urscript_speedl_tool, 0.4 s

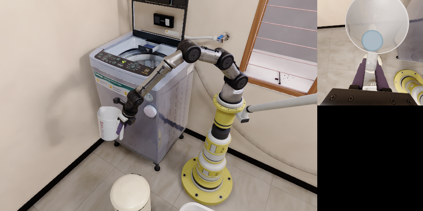R -195 733 662, -39 92 6, 59 20 78, 22. Camera 1574, 0 65 76, 100 1 0

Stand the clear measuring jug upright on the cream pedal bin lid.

speedl(in_tool([-0.240, 0.006, 0.223, -0.06, -0.11, -0.48]), a=5)
rq_move(255)
